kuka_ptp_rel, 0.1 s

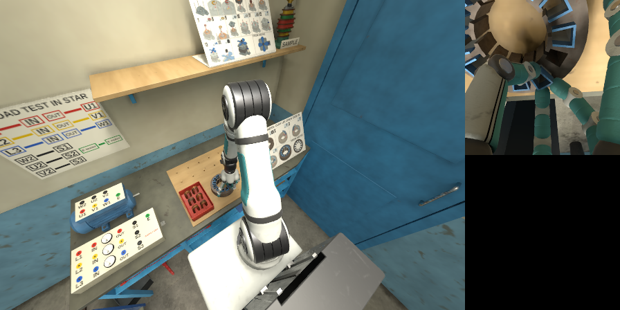R joints 18 30 131 1 19 129, 417 -116 71, -1 1 -100, -86 -52 0, 17, tips 0 -17 146, 89 -29 145, 10 13 145, -9 13 146, -89 -29 145. Torso joints 791. Base. Camera 7 143 886, 55 -37 -75, -56 -83 0

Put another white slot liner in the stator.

PTP_REL {A1 0.00, A2 0.19, A3 0.05, A4 0.03, A5 -0.25, A6 -0.04}
GRIP(1.5)
